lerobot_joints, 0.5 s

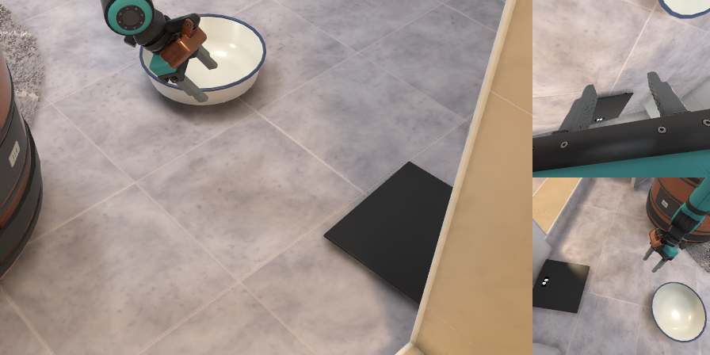R joints -76 55 132 13 -41 32, 238 592 207, 27 49 -83, -57 78 28, 67. Camera 1133 -64 1096, -51 46 -72, 67 75 1
{"j1.pos": -76.3, "j2.pos": 54.9, "j3.pos": 131.7, "j4.pos": 12.8, "j5.pos": -40.6, "j6.pos": 32.1, "grip.pos": 61}

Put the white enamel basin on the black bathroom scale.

{"j1.pos": -87.8, "j2.pos": 67.5, "j3.pos": 126.3, "j4.pos": 16.6, "j5.pos": -63.4, "j6.pos": 25.4, "grip.pos": 51}
